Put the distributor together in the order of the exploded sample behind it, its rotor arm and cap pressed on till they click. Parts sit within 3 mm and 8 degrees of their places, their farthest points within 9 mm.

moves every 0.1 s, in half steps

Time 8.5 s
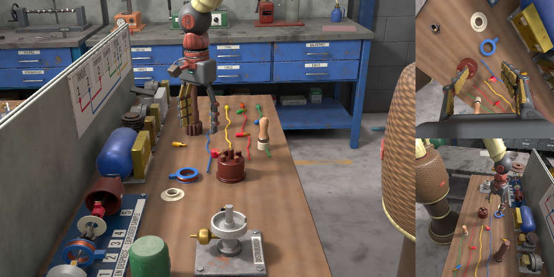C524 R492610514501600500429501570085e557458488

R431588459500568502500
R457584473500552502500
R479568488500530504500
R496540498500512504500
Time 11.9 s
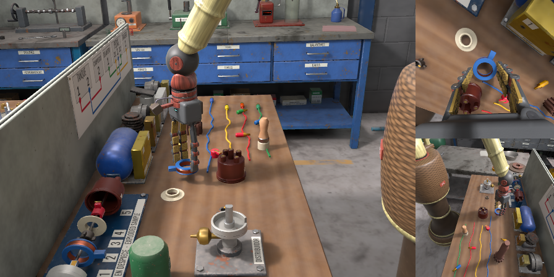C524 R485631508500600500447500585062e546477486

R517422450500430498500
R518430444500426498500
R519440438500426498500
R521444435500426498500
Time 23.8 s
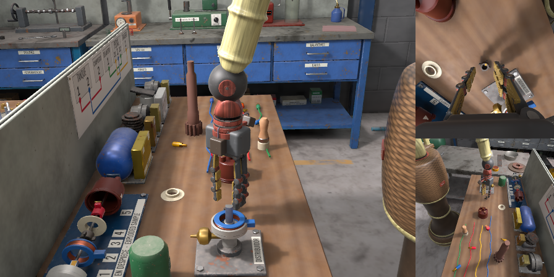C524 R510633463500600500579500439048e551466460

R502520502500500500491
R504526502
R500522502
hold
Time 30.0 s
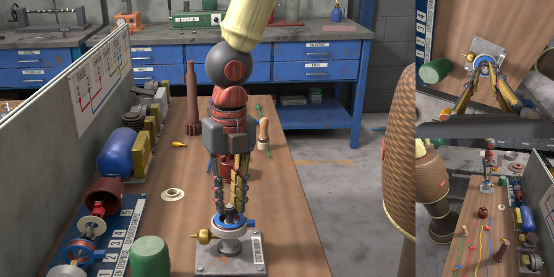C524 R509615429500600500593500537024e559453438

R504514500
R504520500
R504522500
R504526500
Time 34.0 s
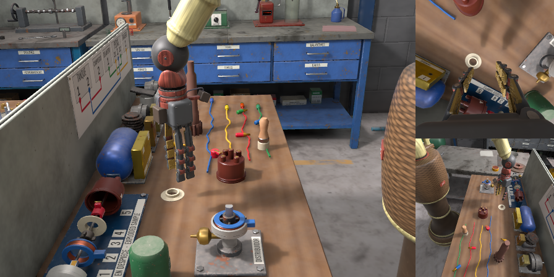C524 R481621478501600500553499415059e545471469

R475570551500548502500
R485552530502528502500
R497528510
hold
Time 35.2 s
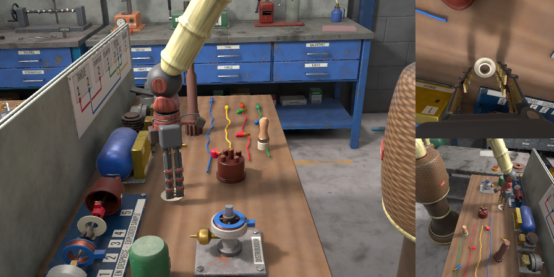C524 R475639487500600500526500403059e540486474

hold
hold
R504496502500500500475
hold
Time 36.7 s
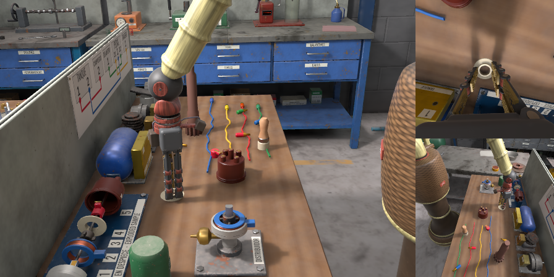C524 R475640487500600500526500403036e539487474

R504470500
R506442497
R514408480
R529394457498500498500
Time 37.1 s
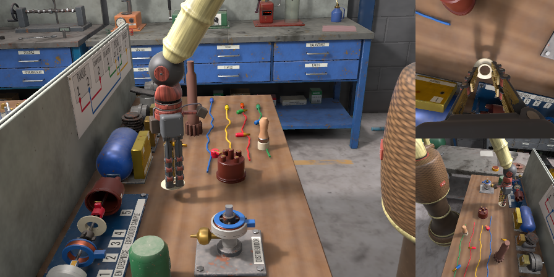C524 R476631486499600500526500403036e542479473

R543396431
R553410412
R561430399
R562442391
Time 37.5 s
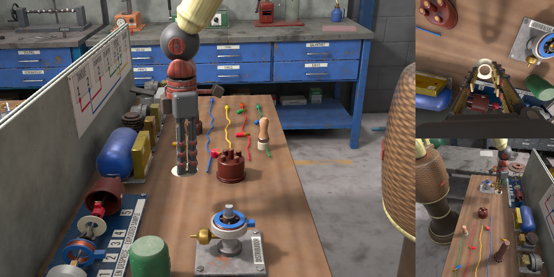C524 R486613470499600500526501403036e551459463

R570456388
R570464386
R572474383
R572486383
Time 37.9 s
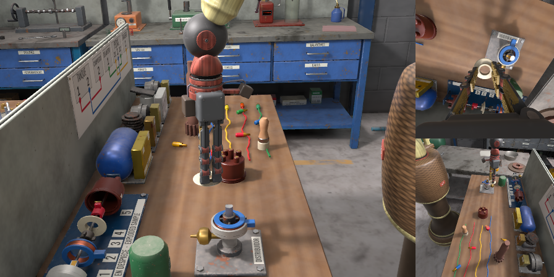C524 R501605444499600501526501403036e559449449

R565504394
R553522414
R531538448
R516546480
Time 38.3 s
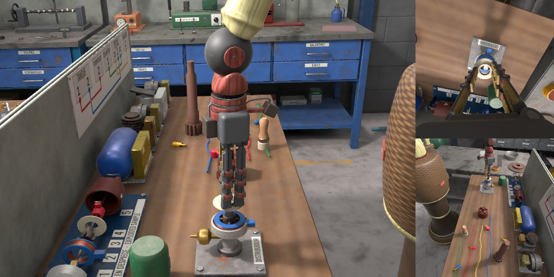C524 R510611429500600501526501403036e562449439

R506532499
R502510502
hold
hold
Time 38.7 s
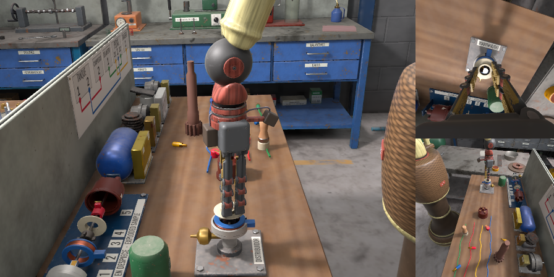C524 R510614429500600500526500403036e560452439

hold
hold
hold
hold
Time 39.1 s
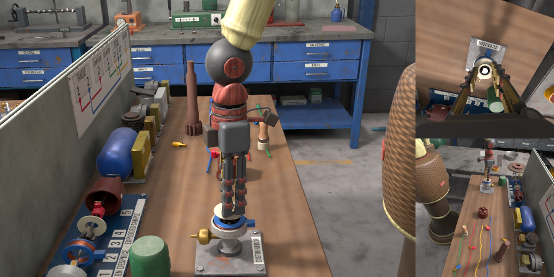C524 R510614429500600500526500403036e560452438

R502498502
R502502500
R502506500
R502508500
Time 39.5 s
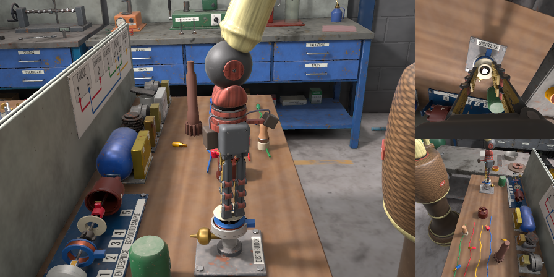C524 R510615429500600500526500403036e559453438

R504510502
R504510502
R504508502
R502506502
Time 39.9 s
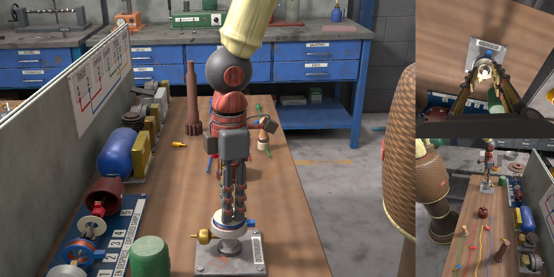C524 R510618429500600500526500403036e558454438

R502506502
R502504502
hold
hold
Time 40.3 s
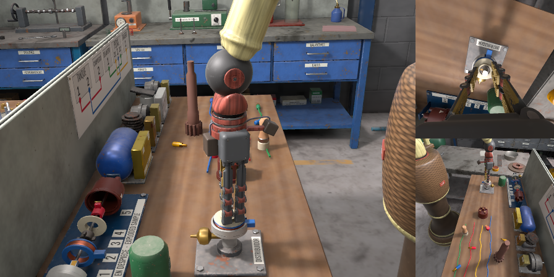C524 R510618429500600500526500403036e558455438

R502498502500500500510
R504496502
hold
hold
R502496500
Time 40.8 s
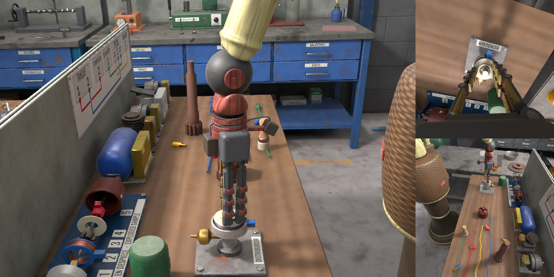C524 R510618429500600500526500403041e558455438

hold
hold
R502496502
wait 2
R502472502
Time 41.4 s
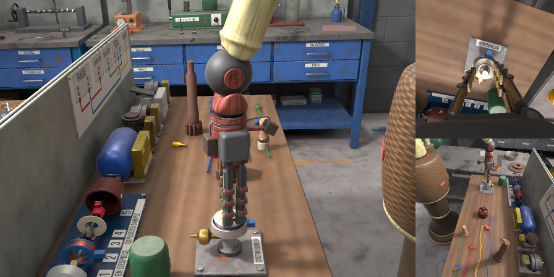C524 R510618429500600500526500403046e558455438

R502448502500500500503
R501432508
R504436522500502500500
R500448554500510500500
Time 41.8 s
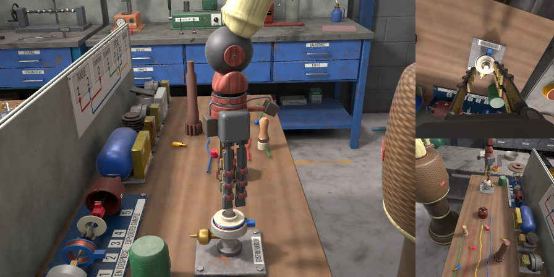C524 R510607430500600500525500403048e563447440

R498464589500520500500
R497480617500530498500
R496488629500534498500
R497494633500536500500
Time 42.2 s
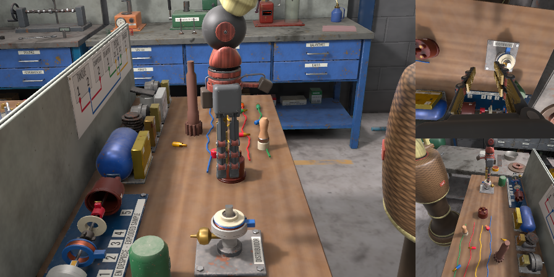C524 R509603448500600499510499401049e564444453

R497498633502536502500
R499502633502536500500
R496506631502536500500
R494510631502536500500
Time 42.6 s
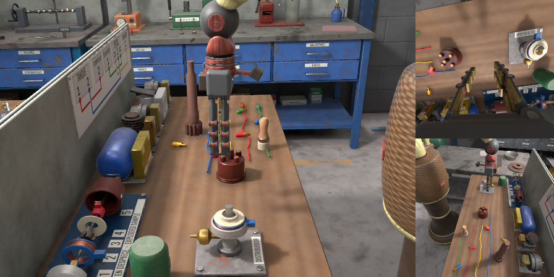C524 R507603478500600499482499402049e564446468

R497514633502536500500
R497518633502536500500
R496522631502536502500
R496528629502536502500
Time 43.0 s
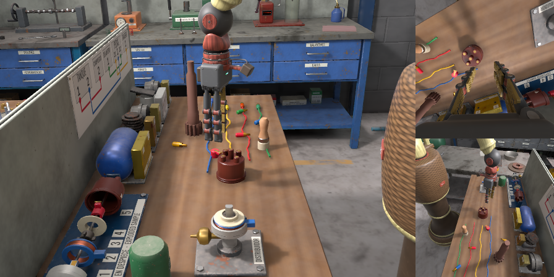C524 R506607504500600499458499409049e563451483

R496532627502536500500
R498542625502536500500
R497550619502534500500
R497566605502534502500
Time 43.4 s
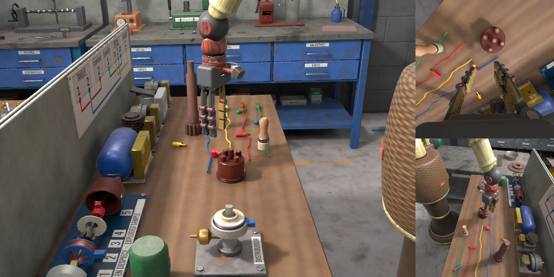C524 R505616530501600498437499423049e561463499

R497576585504532502500
R499574548504522502500
R498558518502510502500
R500532500502504502500
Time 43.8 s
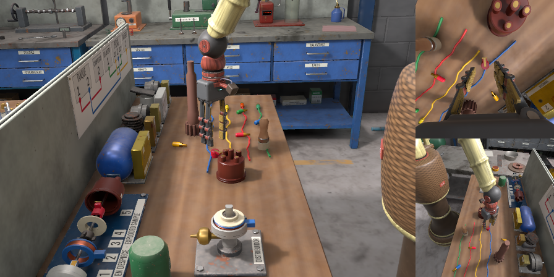C524 R504631542500600499425500434049e558476507

hold
hold
hold
hold
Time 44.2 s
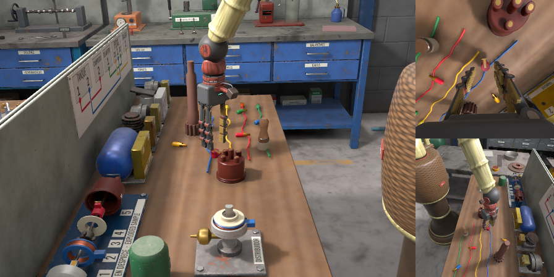C524 R504632541500600500425500434049e557478507

hold
hold
R500496496
hold
hold
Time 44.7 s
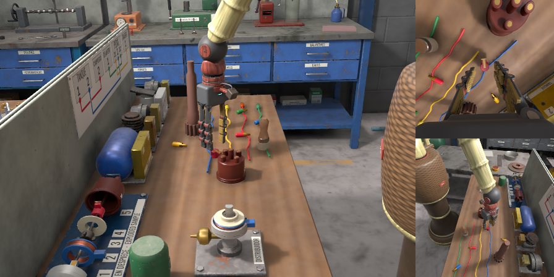C524 R504632541500600500425500434049e557478507

hold
R502512498500494500500
R500528498500490500490
R502536498500490500500
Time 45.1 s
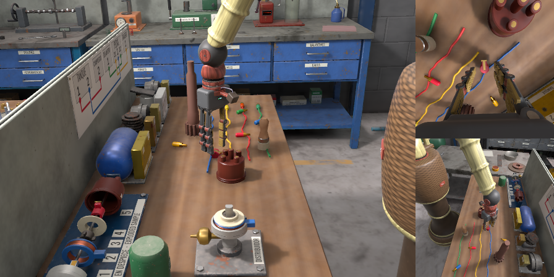C524 R504636541500600500428500431049e556480507

R500530500
R502516500
hold
hold
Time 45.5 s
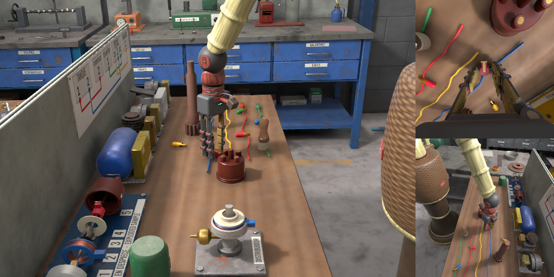C524 R504640541500600500429500430039e555484508

R502496498500500500473
hold
hold
hold
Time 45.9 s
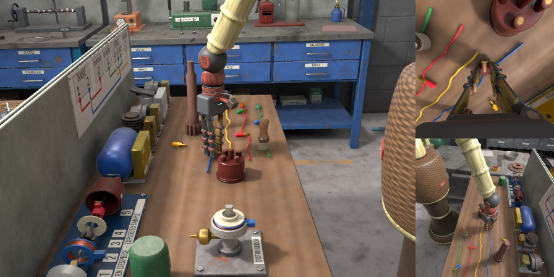C524 R504640541500600500429500430025e555484508

hold
hold
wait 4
R504496498
hold
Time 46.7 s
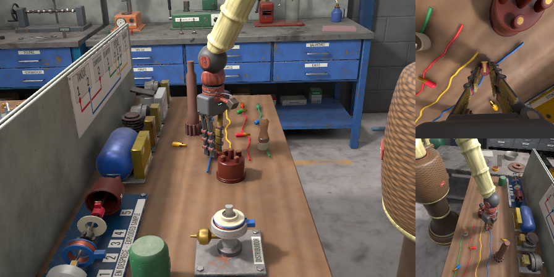C524 R504640541500600500429500430024e555484508

hold
hold
R502472498500498500500
R501444494500492500500
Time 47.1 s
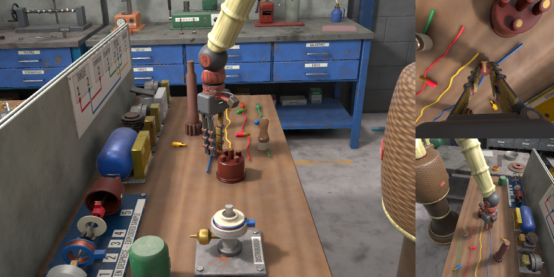C524 R504637541500600500429500429024e556483508

R502408478500472500500
R505394455500450500500
R504392427502436500500
R506406405502428498500
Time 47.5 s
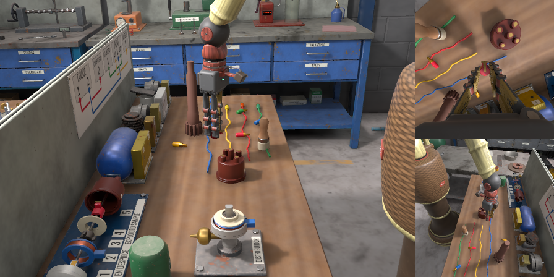C524 R505617531499600501458500409024e560465500

R506424389500426498500
R505438379498426498500
R506452373498426498500
R508462368500426498500
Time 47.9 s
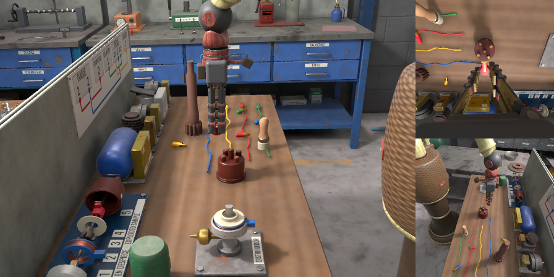C524 R506606507499600501508501400024e563451485

R509470366500426498500
R509476366500426498500
R509484366498424498500
R507490364498426500500
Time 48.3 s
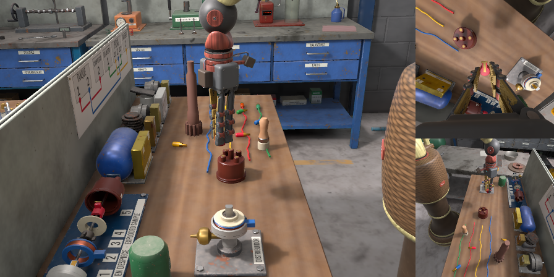C524 R507602480500600501557501418024e565445470

R507494364498426500500
R507498364498426500500
R509504364498424498500
R509508366498426498500
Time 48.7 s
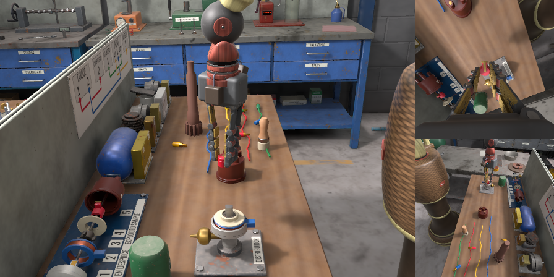C524 R508602456500600501587501451024e565443454

R510514370498428500500
R509518378498434500500
R508522405498454500500
R505522437498476500500
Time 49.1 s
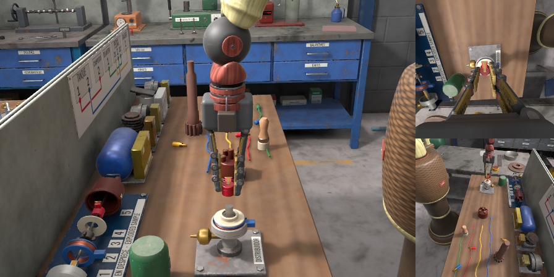C524 R509606431500600501600500494024e564446441

R505516469496490500500
hold
hold
hold
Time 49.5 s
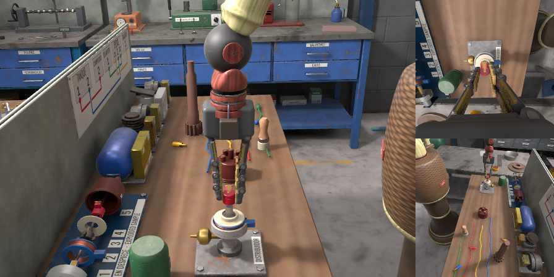C524 R509608429500600499600500496024e563448439

hold
R502498500502502500500
R500498500500504500500
R502502502500504500500
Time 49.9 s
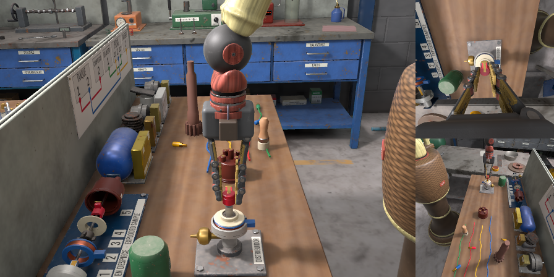C524 R509608428500600500600500495024e563448439

R502506502
R504508502
R502508500
R502508502
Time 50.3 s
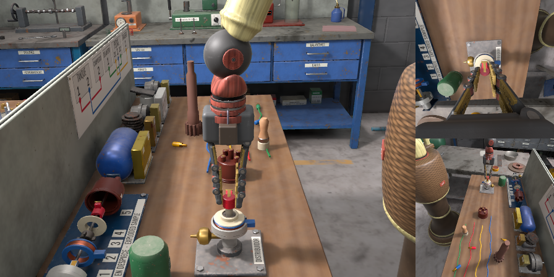C524 R509610428500600500600500494024e562449438

R502508502
R502508502
R502508500
R502508500
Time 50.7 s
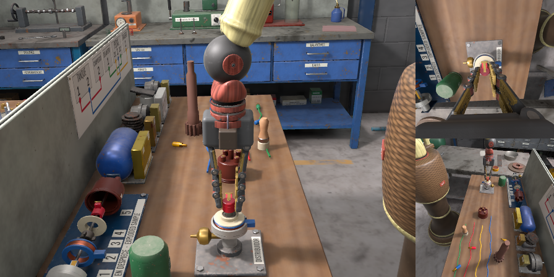C524 R509613429500600500600500494024e560451438

R502510500
R502508500
hold
R502496500
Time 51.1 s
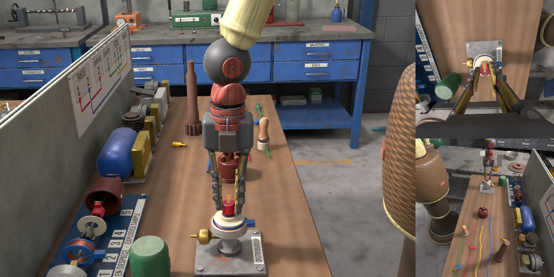C524 R509614429501600500600499494024e560452438

hold
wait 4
R502498500
hold
R502502500
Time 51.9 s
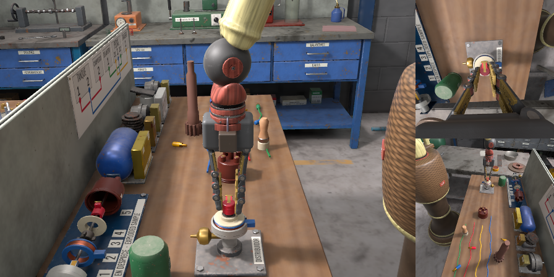C524 R509614429501600500600499494024e560452438

R502504500
R502508500
R502512500
R502516500
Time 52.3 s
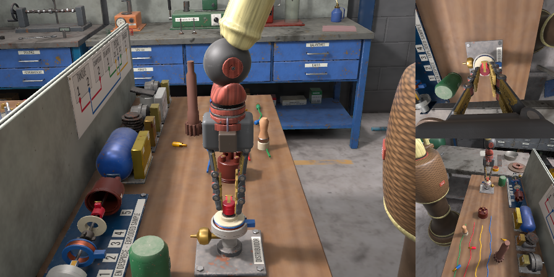C524 R509614429501600500600499494024e559453438

R502518500
R502520500
hold
R502520500
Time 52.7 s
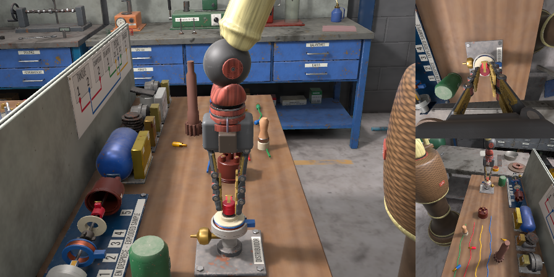C524 R509614429501600500600499494024e559453438

hold
hold
R502508500498500502510
R504500500
R504498500
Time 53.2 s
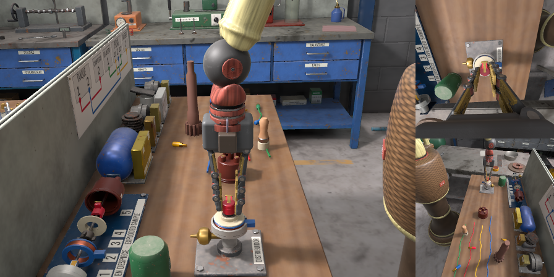C524 R509614429501600500600499494024e559453438

hold
hold
hold
hold
